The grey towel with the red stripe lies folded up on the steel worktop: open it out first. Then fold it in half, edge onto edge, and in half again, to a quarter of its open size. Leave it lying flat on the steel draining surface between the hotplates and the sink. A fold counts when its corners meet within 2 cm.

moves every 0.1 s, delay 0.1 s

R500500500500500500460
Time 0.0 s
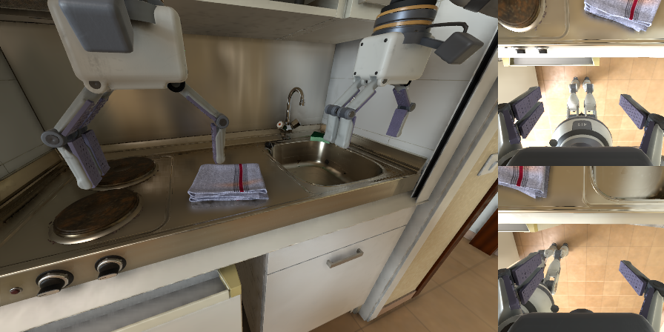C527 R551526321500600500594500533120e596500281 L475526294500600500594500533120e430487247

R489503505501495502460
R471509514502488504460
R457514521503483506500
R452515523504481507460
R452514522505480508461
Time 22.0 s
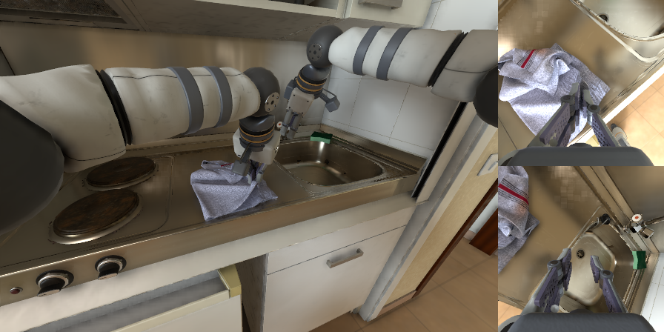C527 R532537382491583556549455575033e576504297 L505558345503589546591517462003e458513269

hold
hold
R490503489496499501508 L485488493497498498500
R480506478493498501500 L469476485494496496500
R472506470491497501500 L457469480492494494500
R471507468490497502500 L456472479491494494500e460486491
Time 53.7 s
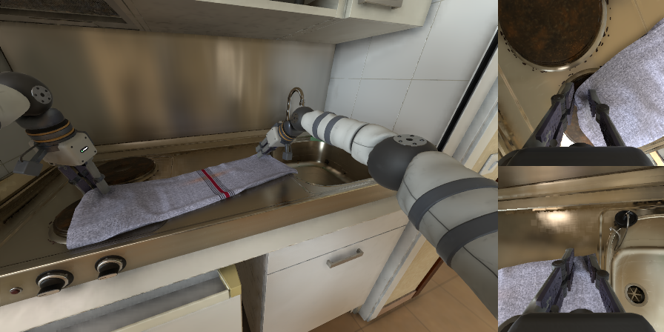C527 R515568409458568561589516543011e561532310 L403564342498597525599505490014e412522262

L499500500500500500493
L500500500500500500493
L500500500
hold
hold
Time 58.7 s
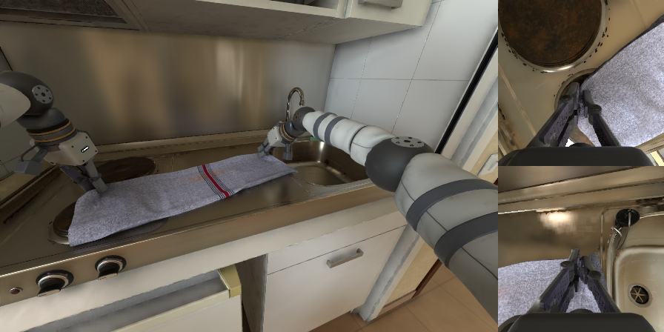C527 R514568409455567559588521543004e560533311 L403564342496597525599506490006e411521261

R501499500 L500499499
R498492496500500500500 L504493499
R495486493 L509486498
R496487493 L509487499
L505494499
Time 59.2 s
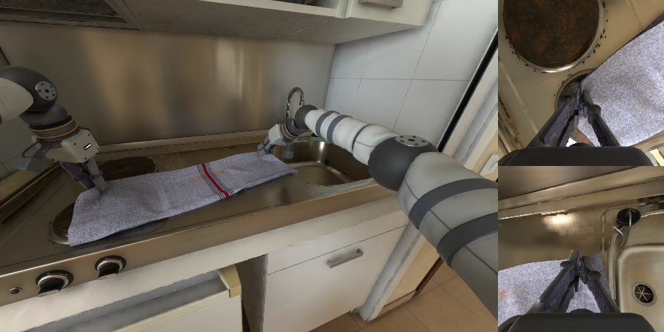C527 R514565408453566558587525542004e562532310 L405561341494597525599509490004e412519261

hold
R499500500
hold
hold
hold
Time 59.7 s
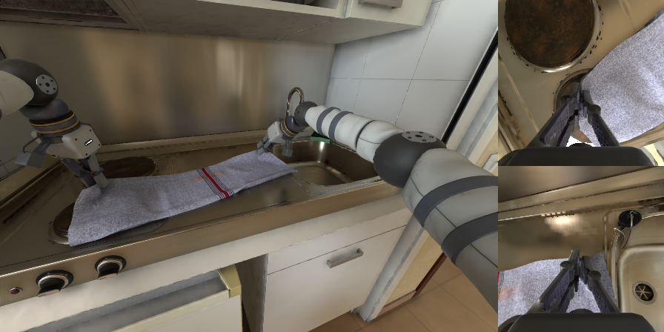C527 R513563407453566558587525542004e563531310 L406559341494597525599509490004e412519261

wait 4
R499499499500500499500 L501499499500500501500
R495496491503500490500 L509497495501499507500e492496492
R490493482505499479500e505478495 L518495490503499513500e488490487
R486493476507499472500e498473494 L524496488504500517500e491487488
R484497475506499470500 L525499489504500518500
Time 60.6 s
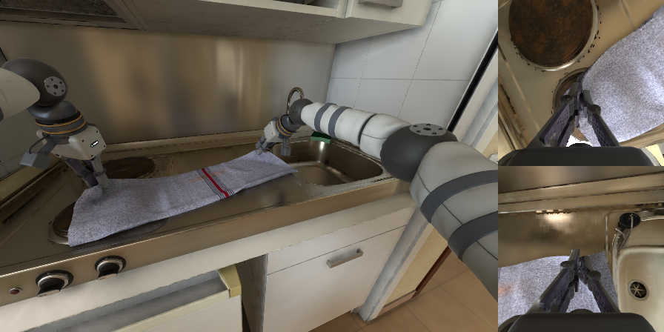C527 R511562404461570560589512543004e564527309 L410558339485595527598518491004e410517258

R483501478507499470500 L524503493504500519500
R483504479507499469500 L524505495504500520500
R482505479507499469500 L524506496504500520500
R481505480507499470500 L524506497504500519500
R483504484506499475500 L520506498504499516500
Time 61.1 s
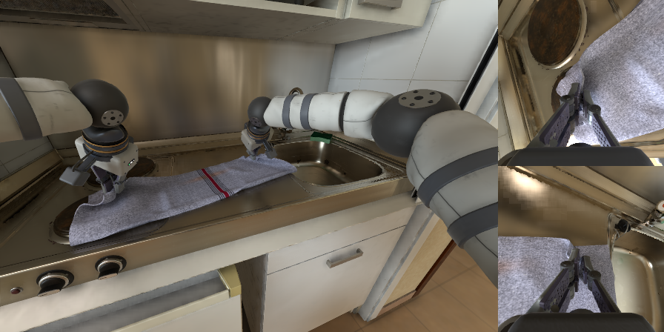C527 R503563393497573569582462543004e553516307 L421560336455583534587549493004e414511258

R488504488504500481520e473500496 L514504498503499512521
R494501493502500490500 L507501499
L503500500500500502500
R500499500
R499499499 L501498499
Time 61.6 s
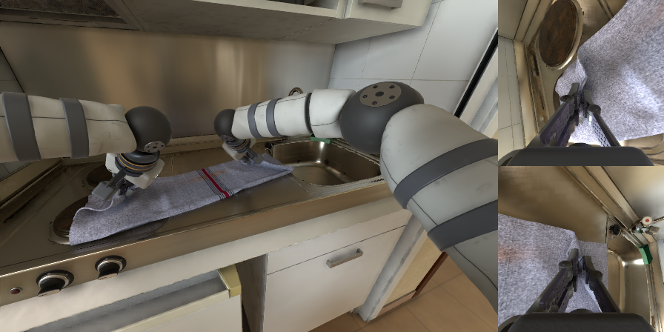C527 R498564388516566574568439541015e542514305 L428561335442572537577564497004e421509261

R498495493 L506494497e500500500
R496490488499500501515 L510489494500500499515
R497487487497500505500 L510488494499500496500
R499488491494500511500 L506488495498500490500
R502490497490500520500 L498490499496499483500
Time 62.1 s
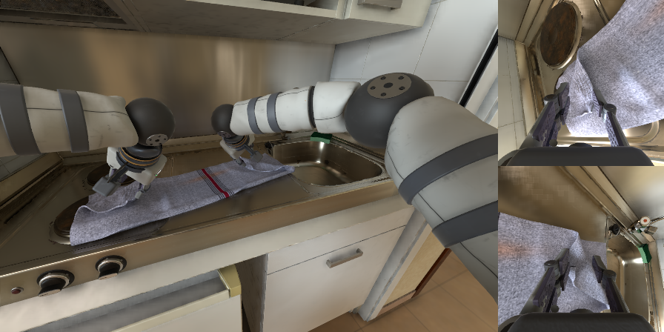C527 R497561384514567573569441542039e543511304 L431558334443574537578562496040e421508261

R504491503486499527500 L492492502495498477500
R506492507484499530500 L488494504494498474500
R506492509484499530500e530519507 L487494504495498473500
R506492509484499530500 L487493504495498473500
R506493508485499529500 L488495503495499475500
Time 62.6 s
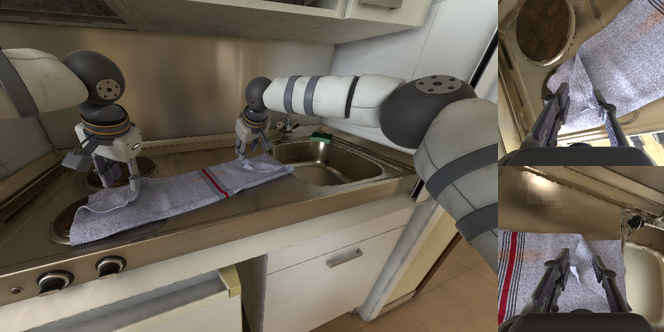C527 R499556385482581556585484551040e557513305 L427554334473592529595529495040e413510257

R504492507491500520500 L492495503497499484500
R502498503 L496498501499500493500
hold
L500500500
hold
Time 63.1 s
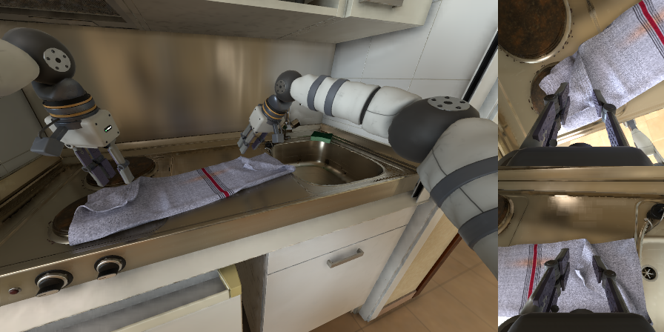C527 R500553387459580544585515551040e563518307 L424551335497597524600505495040e411513257

hold
hold
R500500499
hold
hold
hold
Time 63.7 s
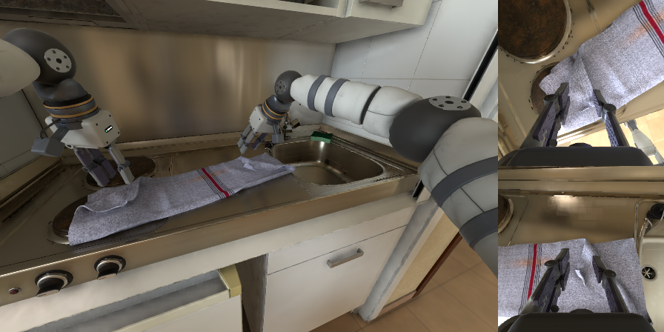C527 R500553387459580545585514551040e563518307 L424551335496597524600505495040e411513257

R499506495498489497493 L507504493498505510500
R498513490497477494500 L514509485496511519500
R498518488497471492500 L519512481494515525500e509492502
R498518490497472492500 L515513483494514524500e510495504
R495518493498481494500 L509515489496509516500
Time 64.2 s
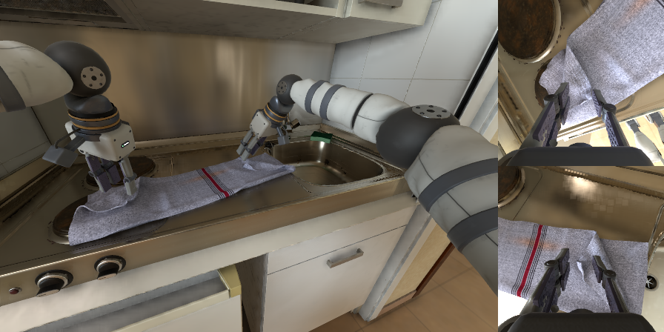C527 R500558383455584530568510573039e559521308 L429555329475594521594529480040e413510257

R493519497499491497500 L502517496498504507500
R493519501 L497518501
R494515503 L495516502
R496511502 L496511502
R498504501500500500467 L498504501500500500460
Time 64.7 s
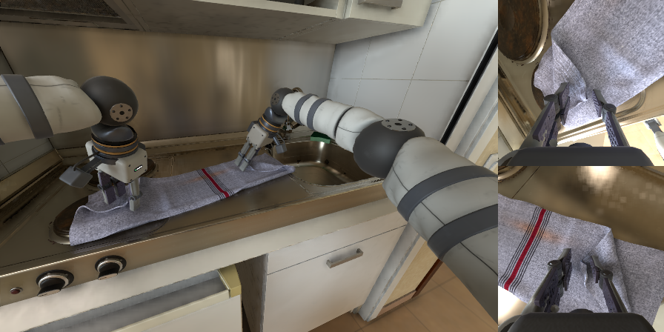C527 R497567383455586523558509581033e553526310 L429563328467592521589538474040e414512258

hold
hold
hold
hold
hold
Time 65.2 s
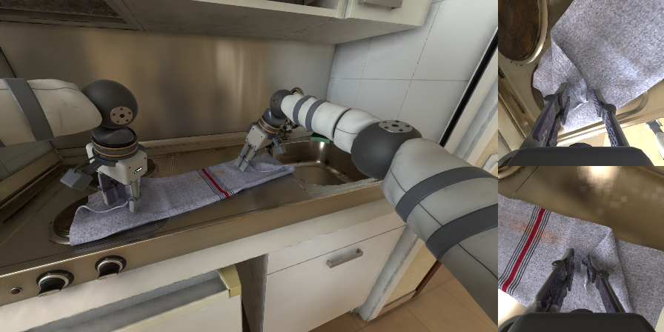C527 R497567383455586523558509581013e552527310 L429564328467592521589538474040e413513259

hold
hold
hold
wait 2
R500498501 L500499500
R501496502 L499497501
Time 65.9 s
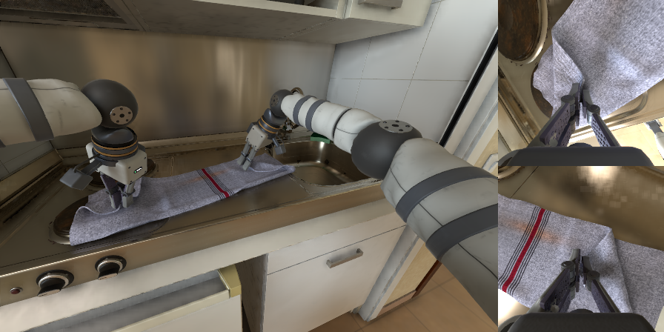C527 R497567383455586523558509581002e552527310 L429564328467592521589538474002e413513259

R502490505 L496491502
R504485509 L493485503
R503485508e455500494 L492485503
Re469501495 L495491502
R500498501
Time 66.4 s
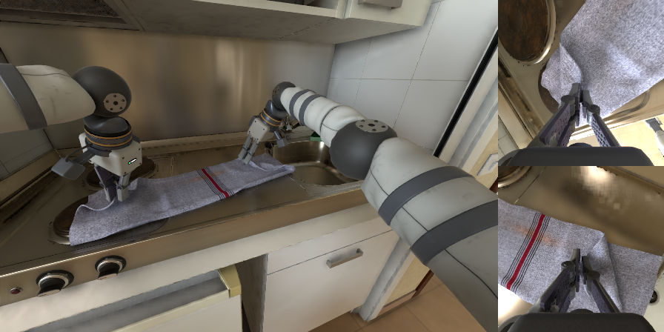C527 R498563385454586522558510581002e541526309 L427560329467592521589538474002e414511258

hold
hold
hold
hold
R505495507505502497500e523494501 L494497503500499497500
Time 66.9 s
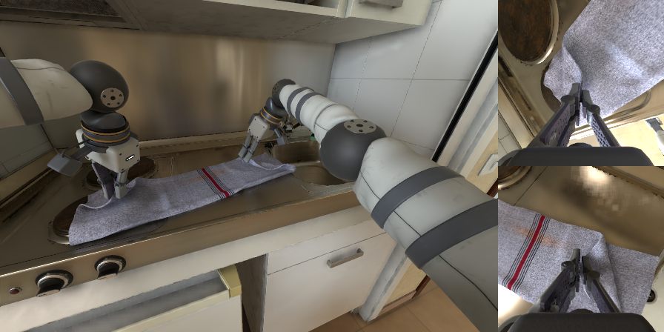C527 R498561385455586523558509581002e538526308 L427558329467592521589538474002e414510258

R510491512511503495500e540489504 L487493506501498495500
R514487516515504494500e542485501 L482491508502498493500
R515488517516504494500e532488499 L481491509502498492500
R518492522517505492500 L477494510503497491500
R521497529518506493500 L471497512504496490500
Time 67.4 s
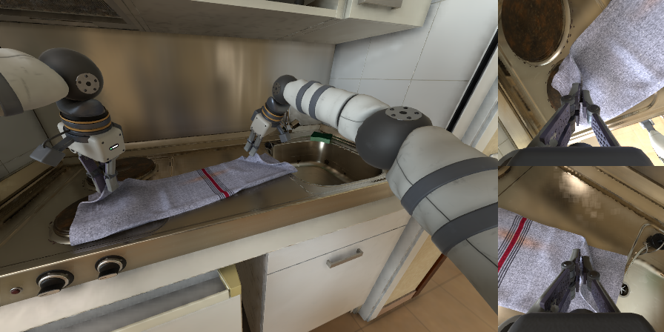C527 R503557392465584542563488577002e552522309 L420555333476595521593529477002e412512257

R523504532518507494500 L468503512505495490500
R521511531515507495500 L469510511505495490500
R518516526510507497500 L475515508505496492500
R514519521506506498500 L481518506504497493500
R510517515504505499500 L486516504503499495500e489514498
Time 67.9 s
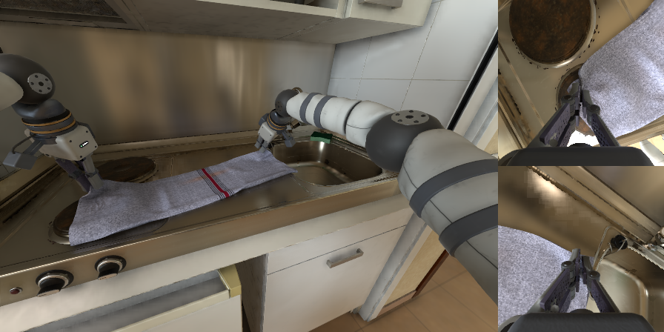C527 R513561406477574563569466564002e556523309 L406559338490596527598515485002e407516256

R505510508 L493510502
hold
hold
hold
R500500501 L498500501
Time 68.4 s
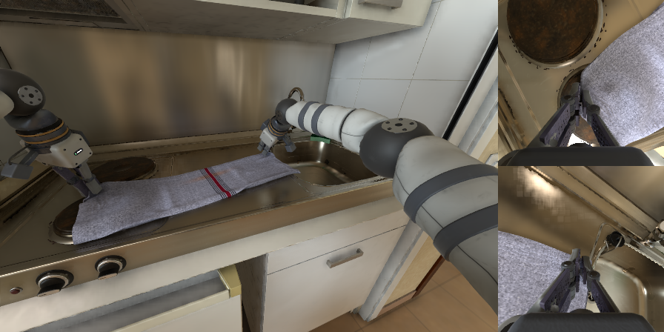C527 R515565409480572566570464561002e555526310 L403562338493595529598512486002e404520255

R500499502500500500524 L497500502500499500524
hold
L499500501500500500500
hold
L500500500
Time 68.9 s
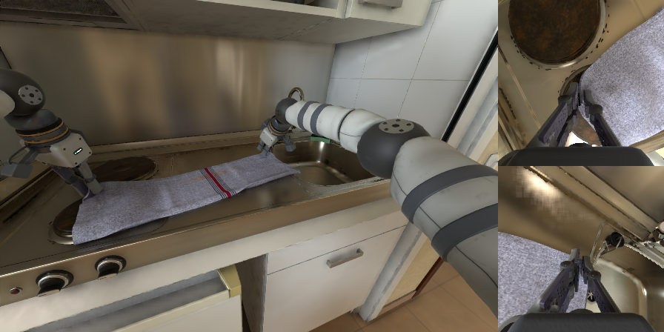C527 R515565409480573566570464561010e554526310 L402562339492595529598512486018e405520256

hold
R501499501500500501500 L499500500
R502499506502502503500 L494501503501500501500
R505499511504505506500 L489502507502499503500
R506500514505506507500 L485503509503499504500
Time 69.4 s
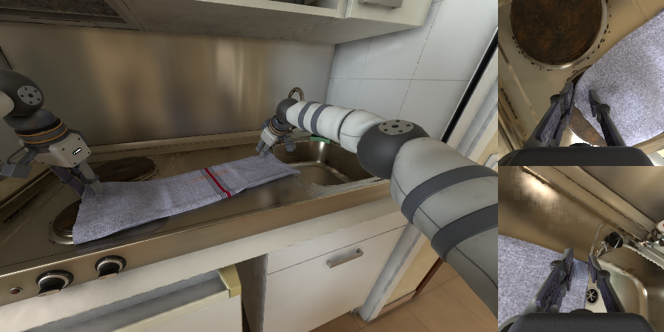C527 R516564411479571567572465560026e554527310 L401562340492595530598513486027e405520256

R507500514506506508500 L484502509503498504500
R507499513506506509500 L483501508504498503500
R506498512506506509500 L483498508505497503500
R500490506503505508500 L489490504505497500500
R493481497499503507500 L497480499504495496500
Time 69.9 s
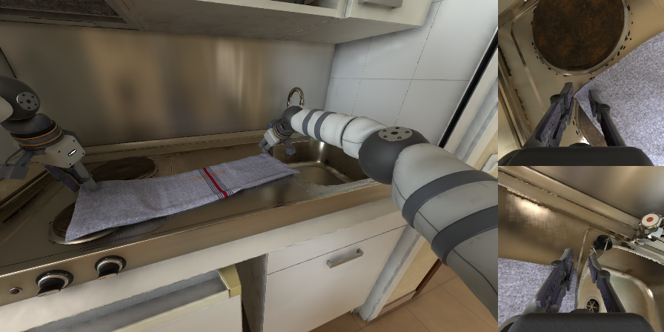C527 R519564417477561576582471549026e556529310 L393562344485592535598519491027e406521257

R486473482493501506500 L506475490503494493500
R482472470488500505500 L512475483503492492500
R480472462485499504500 L516478479502491491500e483491479
R481475462484499504500 L515481479501491491500
R488484474489499503500e500490497 L510488486500494494500
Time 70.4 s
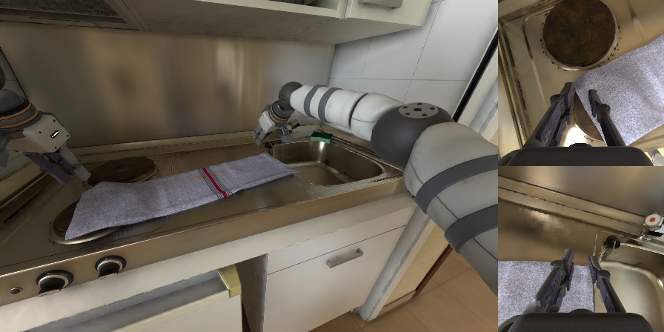C527 R511551405472570566585486550026e557521308 L397551337492592539600507504027e401516251

hold
R500501498 L501500499
hold
hold
hold
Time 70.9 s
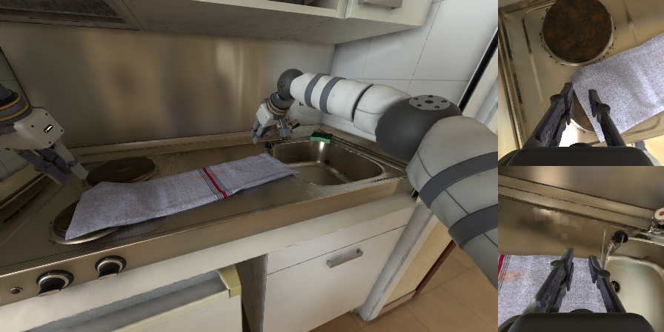C527 R509549401470574561585492552026e558518307 L399549335494592538600503508027e399515248

hold
hold
hold
L500501501
hold
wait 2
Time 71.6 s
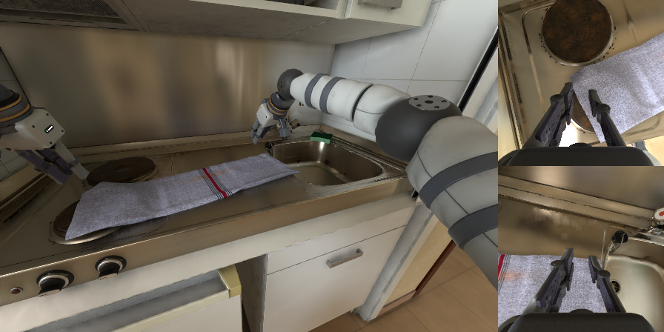C527 R509549401470574561585492552026e558518307 L399550335494592538600503508027e399515248

R485500484499499501518 L496498500502497500500
R470501469498499501500 L491498501503494500500
R461500458498498502500 L487497501503493500500
R461501458498498502500 L487498501503493500500
R461501458497498503500e501489495 L488498502503493500500
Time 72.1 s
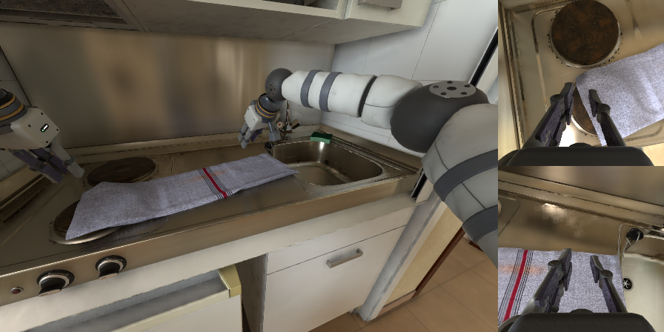C527 R498549389468574559584494553041e561514306 L396549335491591541599503515027e399515247

R461501457497498502500 L488497502503493500500
R461502457497498502500 L487498501503492500500
R460500458498498503500 L487496501503492501500
R461501459497498503500 L487498501503493501500
R461501459497498502500e483491496 L488499502503493500500
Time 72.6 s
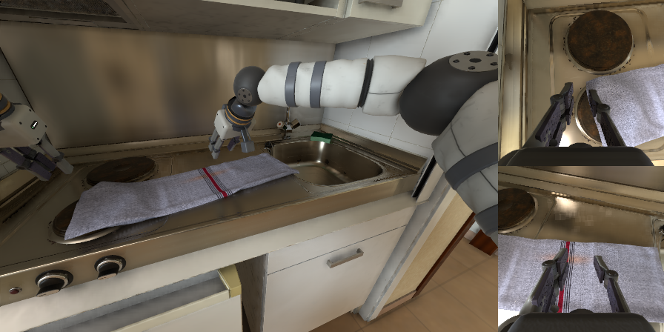C527 R481549370464575556583499555044e559507302 L390547336486589543596502526027e398515246

R459501460497497502500e479492496 L487499502503493500500
R457501461498497502500e476494496 L487499502503493501500
R456502464498498503500e473495495 L487500502503493501500
R455501464497498503500e469496494 L487499502503493501500
R454500466497498503500e467496492 L486498502503493501500
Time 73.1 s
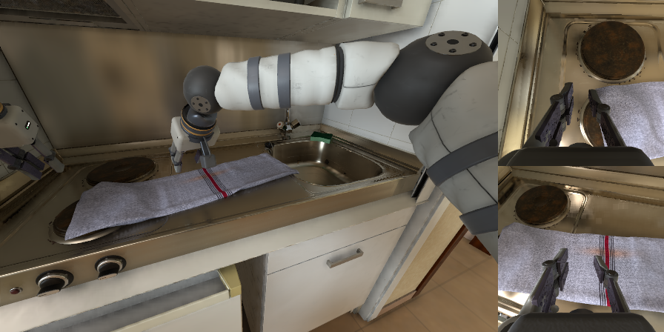C527 R458550349459575552581504558044e548503300 L383547337480587546592501539027e397515245

R454501467498497503500e465499492 L486499502502493502500
R453501468498498503500e464502491 L487500502502493502500
R453503468498498503500 L487501502503493502500
R453500468498498503500 L487498502503493501500
R453501468498497503500 L487500501503494501500
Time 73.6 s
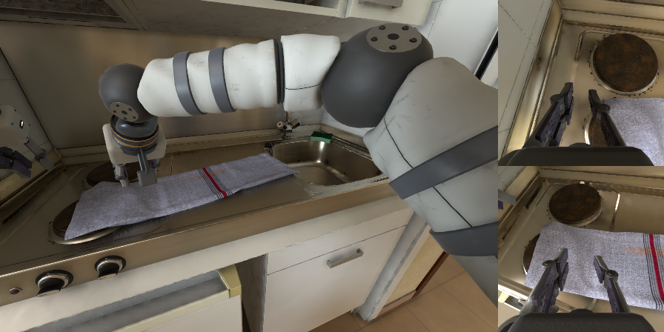C527 R435550333454575547579510560044e530503295 L376546338472584547587501550027e397515246

R453501469498497503500 L487501502503494502500
R456501471498498503500e463513484 L486500501503494502500
R471500480
R488500492 L497500500500498500500
hold
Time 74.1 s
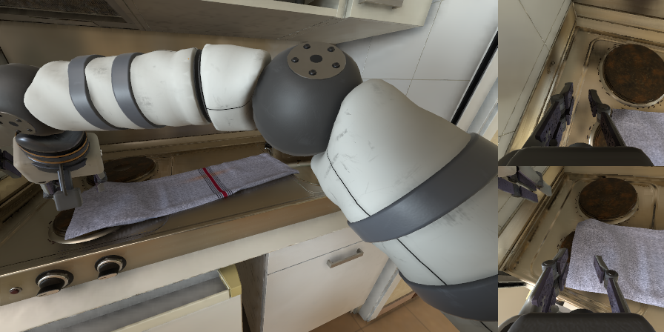C527 R417551320451576544577514562044e512507287 L371546338467582547582501557027e397515246

hold
L499500500
hold
hold
hold
hold
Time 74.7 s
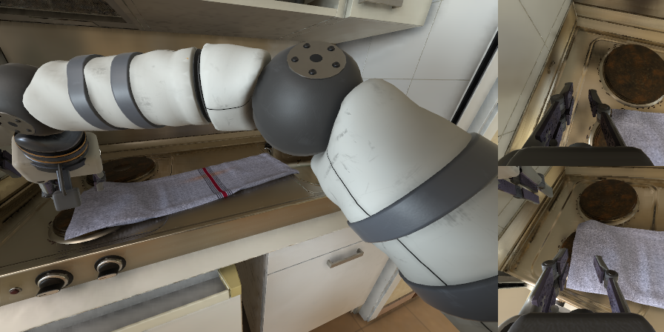C527 R416550320450575544577515562044e512507287 L371546338466582547582501557027e397515246

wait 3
Re501505504
Re500511508
R495508506
R486521514e485526503 Le499501500
R481528518501501500500e479530497
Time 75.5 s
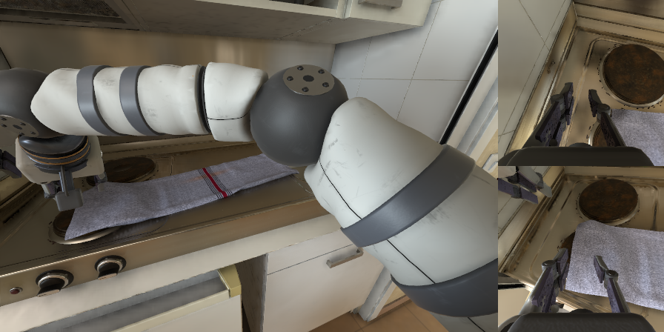C527 R415552322450575544577515562044e511510289 L371546338466582547582501557027e397515246

R482529516 Le498502499
R487520512
R493520507
R496512504
R498505501
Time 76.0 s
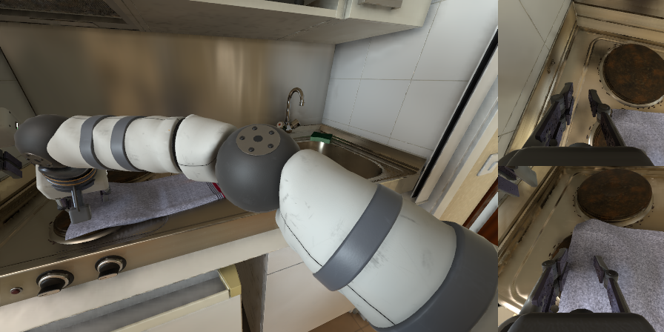C527 R409564328451575544578514561044e503523287 L371547339466582547582501557027e397516246

hold
hold
hold
R500503500499500500492
R500504500499500501490
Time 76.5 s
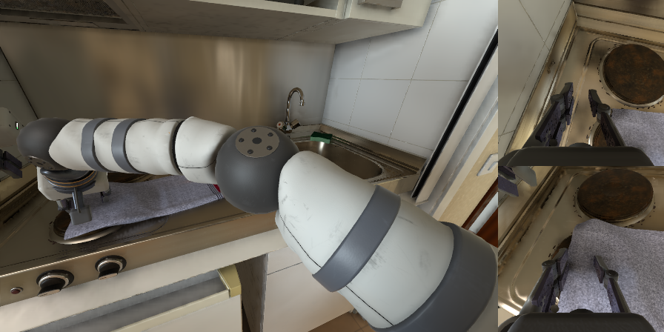C527 R408565328450574545578515561044e503523288 L371547339466582547582501557027e397516247

R500504500499500501490
R500503500499500501500
R501504501498500501490
R501504501497500502490
R502504502497500503490
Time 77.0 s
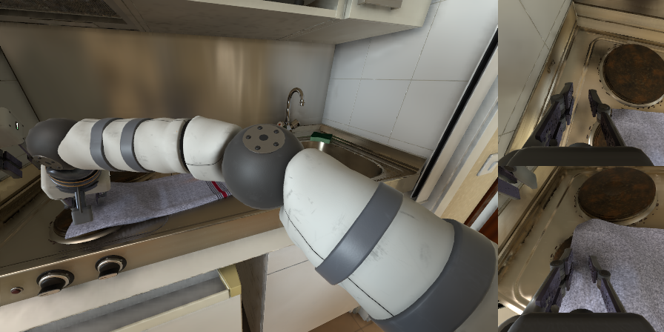C527 R408564328447574543577520561025e504523289 L371547339466582547582501557027e397516247

R502504501497500504488
hold
R501504501498500501493
R501504501499500499493
R501504501499500499495
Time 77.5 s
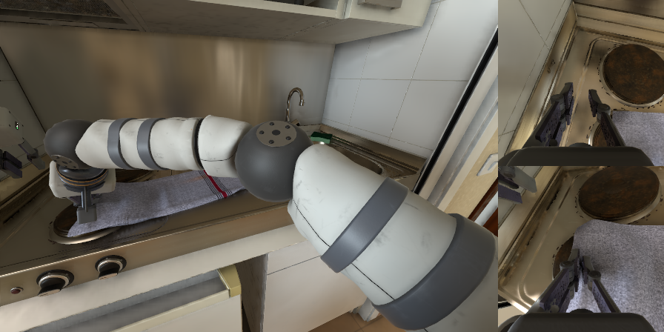C527 R409564329443572540575526560004e507523292 L371547339466582547582501557027e397516247

R500504501500500499500
hold
hold
hold
hold
hold
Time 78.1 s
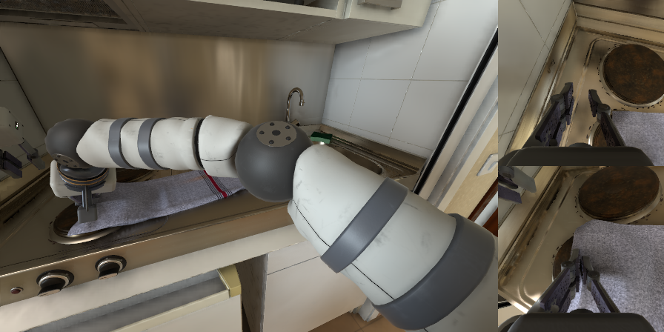C527 R409564329443572539575526560002e507523292 L371547339466582547582501557027e397516247

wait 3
R501503501
R501498500
R502491499
R503479498
R504471497
R503478498
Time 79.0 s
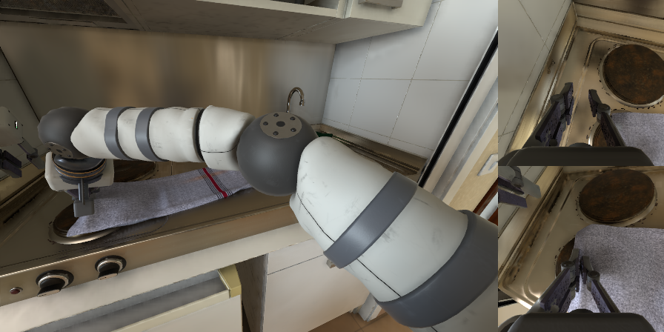C527 R410559328444573540576526560002e508521292 L371546338466582547582501557027e398516246

hold
hold
hold
R500500499
hold
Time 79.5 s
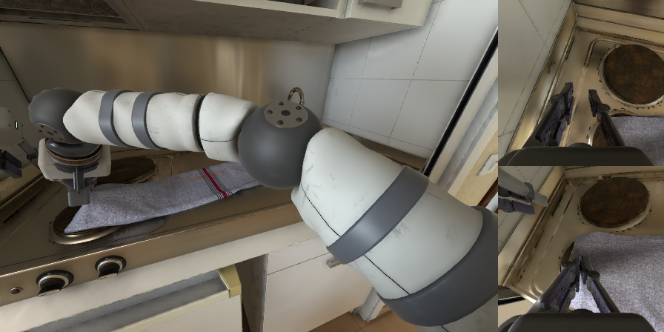C527 R410555328444573539576526560002e508518291 L371546338466582547582501557027e397516246

hold
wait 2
Re500506503
Re500512505
Re499516506
Re499515505
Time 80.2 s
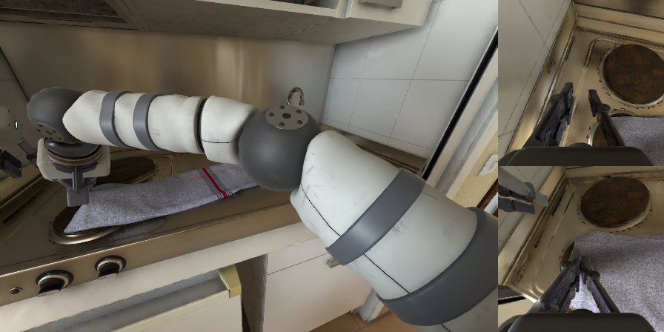C527 R410555327444573539576526560002e509520292 L371547338466582547582501557027e397516246

R501505500502501498500
R501510500504504495500e491507495
R502513501506506492500e485504489
R503516504507507490500
R503514506506505492540
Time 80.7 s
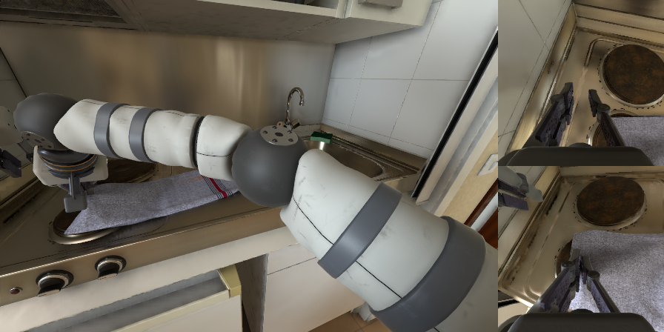C527 R411557327448574543578521558002e506524291 L371546338466582547582501557027e398515246

R501506504503503496540
R501501502501501498540
R500500500500500499540
R500501500500500500540
R500501500500500500536
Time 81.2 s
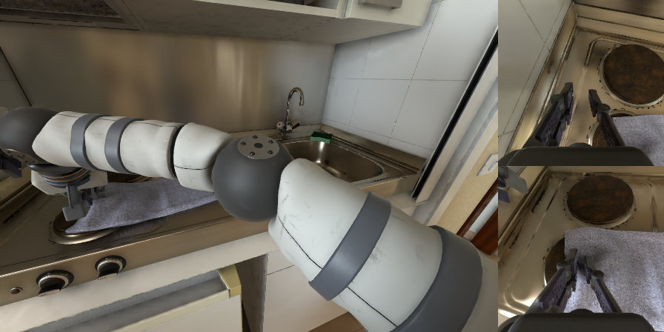C527 R412561329458575551583509555022e502525287 L371546338466582547582501557027e397516246

R501500500500500500500
R500500500
hold
hold
R500503500
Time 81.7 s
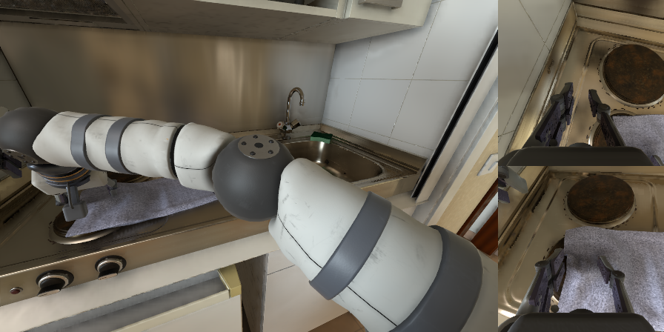C527 R412561329458575551583510555058e502525287 L371546338466582547582501557027e397516246

R500507500
R500510500
R500510500
R500508500
hold
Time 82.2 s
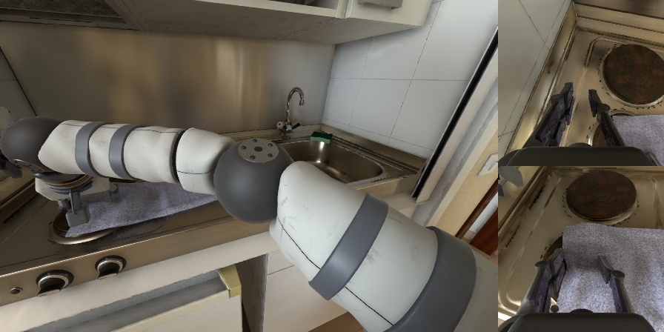C527 R411565329458575551583510555058e502527288 L371547338466582547582501557027e397516246

hold
hold
R500503500500500499500
R499505500501500498492
R499505500501500498500
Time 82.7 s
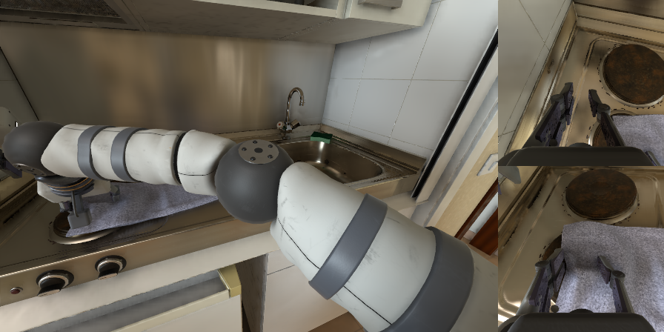C527 R412565329458575551583509555058e502527288 L371547338466582547582501557027e397516246

hold
R500505500
hold
hold
R502505502500500498492
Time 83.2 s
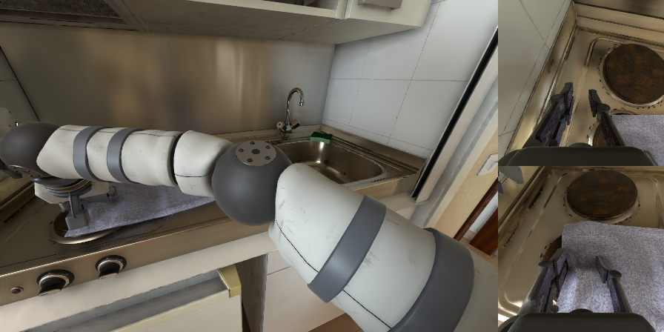C527 R411565329458575552583509555051e502527288 L371547339466582547582501557027e397516247

R503505502
R506506504499501497490
R507506505
R509506507498500496490
R509506507498500496500
